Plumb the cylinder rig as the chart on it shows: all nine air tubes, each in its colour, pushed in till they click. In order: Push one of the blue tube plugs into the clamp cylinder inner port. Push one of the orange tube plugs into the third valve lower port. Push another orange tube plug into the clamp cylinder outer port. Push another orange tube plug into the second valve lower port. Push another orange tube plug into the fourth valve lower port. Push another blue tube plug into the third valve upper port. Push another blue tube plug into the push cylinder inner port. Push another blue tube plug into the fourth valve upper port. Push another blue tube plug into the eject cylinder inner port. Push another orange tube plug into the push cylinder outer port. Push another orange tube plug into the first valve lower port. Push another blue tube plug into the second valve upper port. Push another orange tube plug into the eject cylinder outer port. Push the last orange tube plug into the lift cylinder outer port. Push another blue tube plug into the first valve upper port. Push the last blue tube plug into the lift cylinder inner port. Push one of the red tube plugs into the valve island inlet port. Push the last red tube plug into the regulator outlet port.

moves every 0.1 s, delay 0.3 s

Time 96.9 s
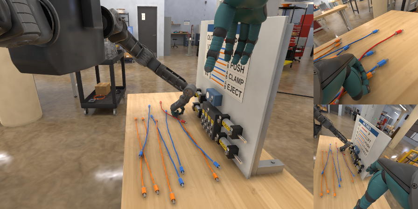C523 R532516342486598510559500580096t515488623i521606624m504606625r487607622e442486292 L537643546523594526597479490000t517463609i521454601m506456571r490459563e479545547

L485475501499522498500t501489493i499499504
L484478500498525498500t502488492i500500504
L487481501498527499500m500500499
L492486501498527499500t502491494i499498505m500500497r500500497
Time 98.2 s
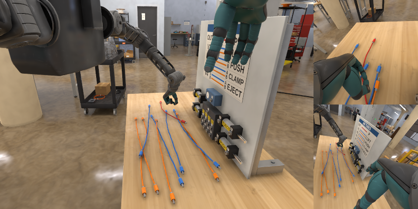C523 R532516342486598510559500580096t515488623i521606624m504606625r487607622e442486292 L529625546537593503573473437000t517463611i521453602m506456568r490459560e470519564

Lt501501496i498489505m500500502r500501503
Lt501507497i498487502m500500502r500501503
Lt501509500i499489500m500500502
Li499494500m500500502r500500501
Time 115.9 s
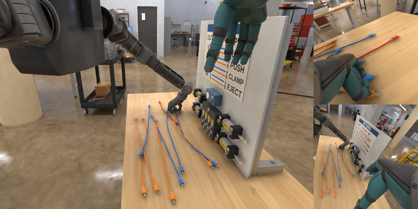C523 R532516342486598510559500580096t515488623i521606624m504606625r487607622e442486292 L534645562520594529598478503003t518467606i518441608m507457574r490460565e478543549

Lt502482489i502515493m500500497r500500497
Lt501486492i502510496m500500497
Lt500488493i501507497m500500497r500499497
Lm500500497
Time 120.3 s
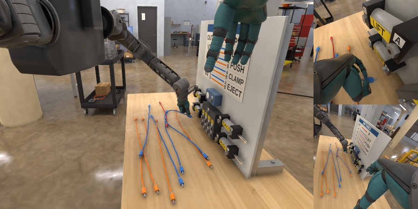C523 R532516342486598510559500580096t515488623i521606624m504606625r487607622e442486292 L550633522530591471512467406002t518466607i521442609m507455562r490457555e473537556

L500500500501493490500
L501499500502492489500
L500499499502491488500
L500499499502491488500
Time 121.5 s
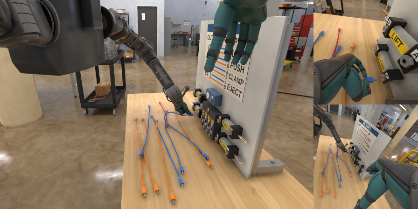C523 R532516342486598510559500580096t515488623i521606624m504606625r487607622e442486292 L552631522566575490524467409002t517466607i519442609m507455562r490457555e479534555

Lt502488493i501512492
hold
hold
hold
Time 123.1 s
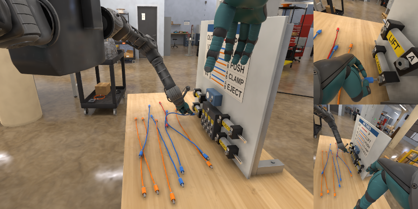C523 R532516342486598510559500580096t515488623i521606624m504606625r487607622e442487292 L556631523569572491523467408002t517466607i519442609m507455563r490457556e485530553

Lt502487493i502513492
Lt502484491i502516490
Lt503482489i503517488
Lt503480488i503519487
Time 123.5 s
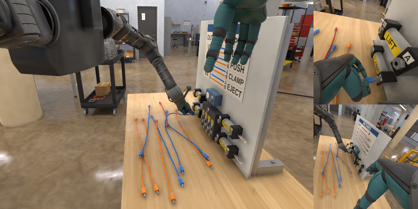C523 R531516342486598510559500580096t515488623i521606624m504606625r487607622e442487292 L557631523569572491522467408002t517466607i519442609m507455563r490457556e485530553

L503499500t504477485i504522484
L504498500500499500500t504476484i505523483
L506498500500498500500
L507497500
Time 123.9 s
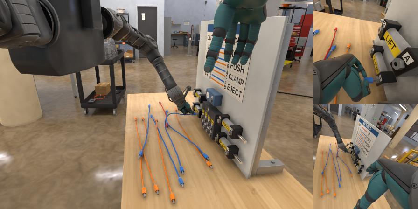C523 R531516342486598510559500580096t515488623i521606624m504606625r487607622e442487292 L557630523569572491522467408002t516466607i519442609m507455563r490457556e485530553

L508497500
L506498500500500499500
L506499500
L504500500
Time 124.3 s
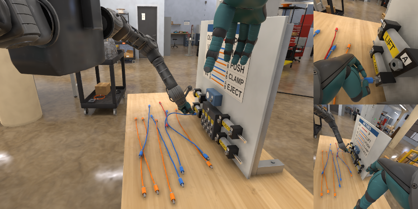C523 R531516342486598510559500580096t515488623i521606624m504606625r487607622e442487292 L558630523569572492524467409002t516466607i518442609m507455563r490457556e486530553

L502501500500500500500
hold
L501500499
hold
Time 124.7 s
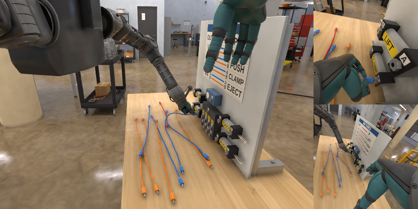C523 R531516342486598510559500580096t515488623i521606624m504606625r487607622e442487292 L559630524569572492523467409002t515466607i518442609m507455563r490457556e486530553

hold
hold
Lt504482489i504517488m500501503r500501502
Lt503494496i501505495m500502507r500501505
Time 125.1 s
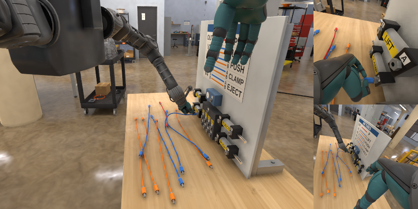C523 R531516342486598510559500580096t515488623i521606624m504606625r487607622e442487292 L559630523569572492523467408002t516466607i518442609m507455563r490457556e486530553

Lt502503500i500495498m500501506r500502508
Lt502505499i499494498m500501508r500502508
Lt501506500i499494499m500501504r500501507
Lt500503500m499500504r500501505
Li500500501
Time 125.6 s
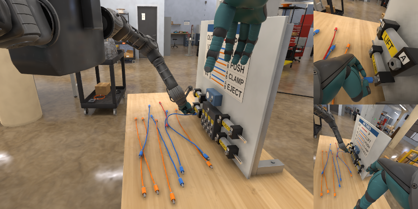C523 R532516342486598510559500580096t515488623i521606624m504606625r487607622e442487292 L559630523569572492523467409003t517466606i518439607m507457569r490459563e486531552

hold
hold
Lr500500499
hold
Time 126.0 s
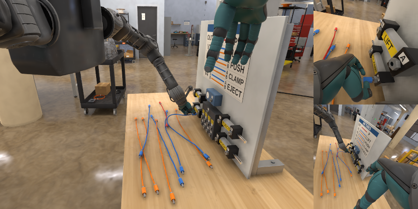C523 R532516342486598510559500580096t515488623i521606624m504606625r487607622e442487292 L559630523569572492524467409009t517470606i518435608m506457574r490460568e486530552

hold
L500501500500501500500r500499499e502497500
L499503499500503499500e504496499
L498505496500505498500e511491497
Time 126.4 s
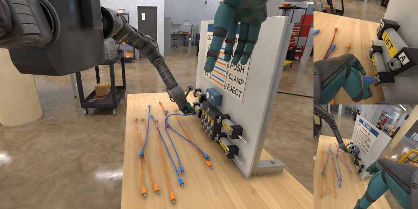C523 R532516342486598510559500580096t515488623i521606624m504606625r487607622e442487292 L559630523569572492524467409009t517470606i518436608m506457574r490460567e486530552

L496506497500506498500e519483494
L496507497499506498500e526480489
L496506500500505499500e528478486
L496503502501503500500e520484489
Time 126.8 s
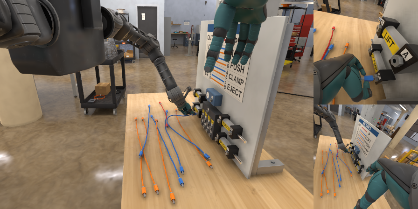C523 R532516342486598510559500580096t515488623i521606624m504606625r487607622e442487292 L558632522570571488518467407009t517470606i518436608m506457574r490460566e488528552

L497501503
hold
L498501501500500500500r500500499
hold
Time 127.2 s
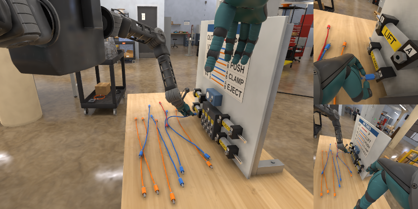C523 R532516342486599510559500580096t515488623i521606624m504606625r487607622e442486292 L558633522570569484511467406009t517470606i518436608m506457574r490460566e499520547

hold
Lr500500501
hold
L500501500t500495500i500506500
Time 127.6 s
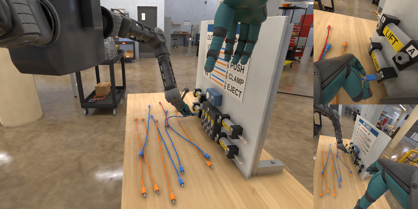C523 R532516342486598510559500580096t515488623i521606624m504606625r487607622e442486292 L557633523570569484511467406009t517470606i518436608m506457574r490460565e499520547

L500502500
L500503500i501506499
Lt500498500i501506499
Lt500503500i501506500
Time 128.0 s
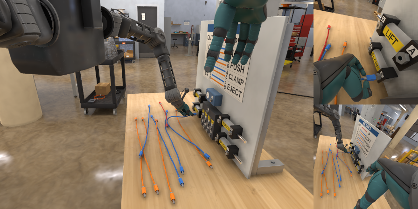C523 R532516342486598510559500580096t515488623i521606624m504606625r487607622e442486292 L557633523570569484511467406005t517468606i518438609m506457574r490460566e499520547

L500501500t501498498i501505497
Lt502487493i503513491m500500498r500500498
Lt503479488i504519486m501500497r500500497
Lt503478487i505521485m500500497r500500497
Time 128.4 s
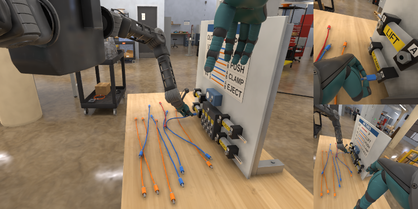C523 R532516342486598510559500580096t515488623i521606624m504606625r487607622e442486292 L557634523570570484512467406002t517467607i519444609m506457574r490460566e499520547

Lt502482490i504518488m500500497r500500497
Lt500486493i503514491m500500497r500500497
Lt501484491i504516489m500500497
Lt501481489i504518487m500500497r500499497
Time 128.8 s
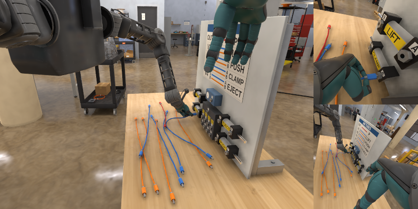C523 R531516342486598510559500580096t515488623i521606624m504606625r487607622e442486292 L557634522570570484511467406000t519465606i519445608m506457571r490460562e499520547

Lt502479487i505520486m500500497
Lt502477485i505521484m500500497r500499497
Li505522483m500500497r500499498
Lt502476484m500499498
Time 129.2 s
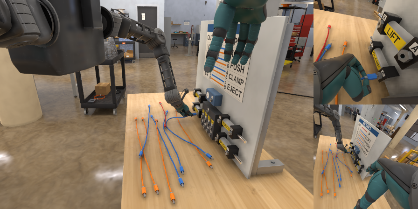C523 R531516342486598510559500580096t515488623i521606624m504606625r487607622e442486292 L557634522570570484511467406000t519465607i519445609m506457567r490459559e499520547

Lr500499499
hold
L506497501500499503500
L511493501499497507500e499494503
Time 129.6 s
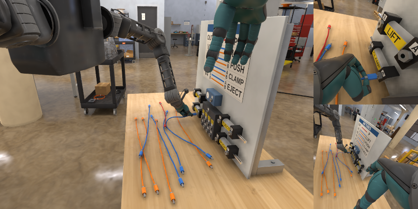C523 R531516342486598510559500580096t515488623i521606624m504606625r487607622e442486292 L557634522570570483511466406000t519465607i519446609m506456564r490458557e499520547

L516490500499497506500e498497503
L519491501e501498500
L521491502
L523490502500500497500
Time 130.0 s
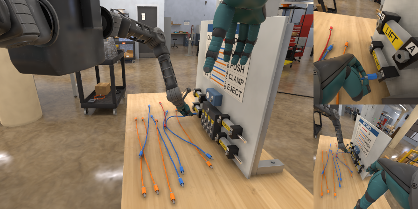C523 R531516342486598510559500580096t515488623i521606624m504606625r487607622e442486292 L557633522565574484516466407000t518463606i519447608m506456563r490457556e499519547

L523490501
L523490502
L516492502500500498500
L509494502500500500500
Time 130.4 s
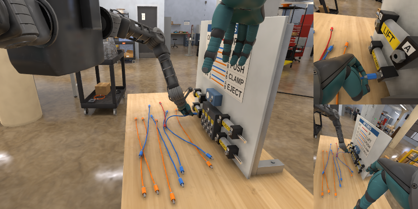C523 R531516342486598510559500580096t515488623i521606624m504606625r487607622e442487292 L558633522564575484517466407000t517462605i519447607m506456563r490457556e498519548

L503497501
L499499501501501501500
L498500501m500499499
L498500501500500501500
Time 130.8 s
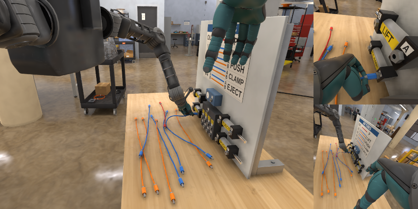C523 R531516342486598510559500580096t515488623i521606624m504606625r487607622e442487292 L558633522563576484517466407000t517461606i519447608m506456563r490457556e498519548

hold
hold
Lt504480486i505520485
Lt503486492i503513491m500501503r500501502
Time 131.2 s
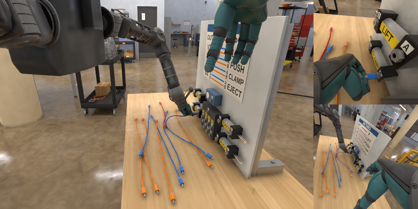C523 R532516342486599510559500580096t515488623i521606624m504606625r487607622e442487292 L558634522562576484517467407000t517462605i519447607m506455563r490457556e498519548

Lt501499499i500499498m500500506r500503506
Lt501507501i499490500m500501511r500501507
Lt501509501i499488500m500501508r500500507
Lt501509501i499490500r500500507
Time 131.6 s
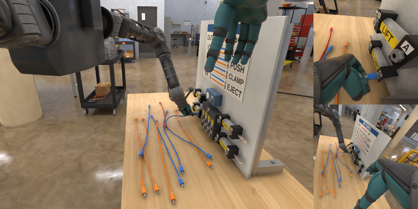C523 R532516342486598510559500580096t515488623i521606624m504606625r487607622e442487292 L558634522562577484517467407000t517462606i519447608m506456564r490458557e498519548

Lt499504500i499497500m500500502r500501506
Lt499500500
hold
Lt500499500
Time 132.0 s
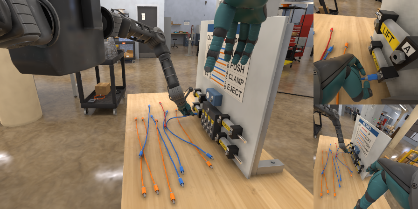C523 R532516342486598510559500580096t515488623i521606624m504606625r487607622e442487292 L558633523562577484517467407010t518471607i518435607m506457573r490459566e498519548

hold
Lr500500499
L498500500
L496499500r500500499
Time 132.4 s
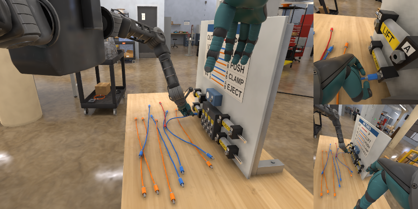C523 R532516342486598510559500580096t515488623i521606624m504606625r487607622e442487292 L558633523562577484517467407009t517470607i518435607m507457574r490460568e498519548

L493497499
L489492499r500500499
L487486497
L485482491501503501500
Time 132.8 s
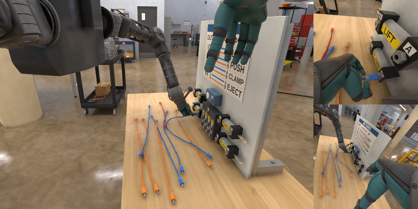C523 R532516342486598510559500580096t515488623i521606624m504606625r487607622e442487292 L556633523562577484517467407009t517470607i518435607m506457574r490460567e498519548

L485482484501506502500
L483486474502510503500
L482490465503514504500e506497496
L482492460504516504500
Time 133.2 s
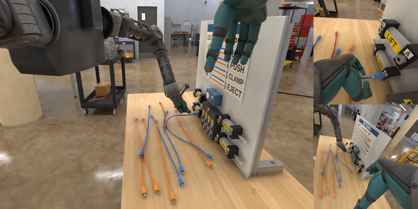C523 R532516342486598510559500580096t515488623i521606624m504606625r487607622e442487292 L550627520561577483515468406009t517470607i518435607m506457574r490460566e494516552

L483493458504517504500
L484496458504517504500
L487497458505517504500
L493499458505517504500e521505478
